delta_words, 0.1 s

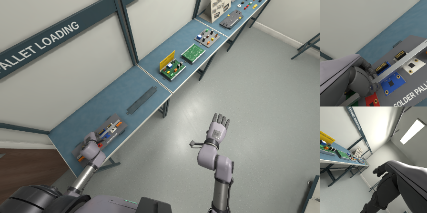R 302 647 140, 43 80 41, 28 -56 78, 96, tips 15 -12 123, 26 105 124, 5 106 125, -16 106 122, -40 102 103. L -444 869 90, 1 100 0, 70 0 -71, 10, tips 15 -34 124, 22 -59 125, 5 -59 125, -12 -43 56, -28 -40 51. Base. Camera 913, 0 93 36, 100 0 0

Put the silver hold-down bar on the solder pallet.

L down 3 tipaway 0 close 10t502483494i499508497m500509496r500500500l500500500 B500500500
